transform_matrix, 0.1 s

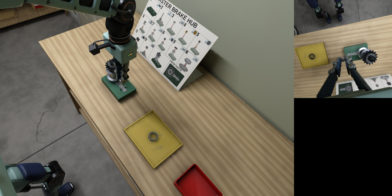R 557 74 1035, 0 0 -100, -5 100 0, 16. Base. Camera 317 -296 1573, 40 37 -84, 77 -64 8
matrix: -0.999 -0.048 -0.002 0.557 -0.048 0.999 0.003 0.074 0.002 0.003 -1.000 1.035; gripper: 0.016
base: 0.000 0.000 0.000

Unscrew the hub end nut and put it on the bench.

matrix: -1.000 -0.022 -0.002 0.548 -0.022 1.000 0.003 0.044 0.002 0.003 -1.000 0.998; gripper: 0.000
